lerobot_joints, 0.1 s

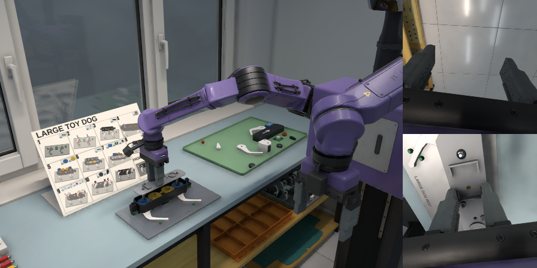R joints 115 -10 -51 84 79 -73 136, 526 -460 827, 0 0 -100, 12 -99 0, 34. L joints 161 1 16 97 15 -77 39, 492 151 1017, 0 0 -100, 0 100 0, 94. Torso joints 658. Base. Camera 1026 476 1461, -54 -73 -41, -80 60 -1
{"right_j1.pos": 114.5, "right_j2.pos": -10.3, "right_j3.pos": -51.4, "right_j4.pos": 83.9, "right_j5.pos": 79.0, "right_j6.pos": -73.4, "right_j7.pos": 136.1, "right_grip.pos": 36, "left_j1.pos": 161.4, "left_j2.pos": 1.0, "left_j3.pos": 15.9, "left_j4.pos": 97.2, "left_j5.pos": 15.2, "left_j6.pos": -77.0, "left_j7.pos": 39.2, "left_grip.pos": 100, "t1.pos": 658.2, "forward.pos": 0.0, "left.pos": 0.0, "turn_left.pos": 0.0}

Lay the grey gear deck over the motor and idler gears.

{"right_j1.pos": 112.1, "right_j2.pos": -9.4, "right_j3.pos": -50.2, "right_j4.pos": 83.2, "right_j5.pos": 79.4, "right_j6.pos": -70.6, "right_j7.pos": 134.7, "right_grip.pos": 2, "left_j1.pos": 161.4, "left_j2.pos": 0.9, "left_j3.pos": 15.9, "left_j4.pos": 97.2, "left_j5.pos": 15.2, "left_j6.pos": -77.0, "left_j7.pos": 39.3, "left_grip.pos": 100, "t1.pos": 658.2, "forward.pos": 0.0, "left.pos": 0.1, "turn_left.pos": 0.0}
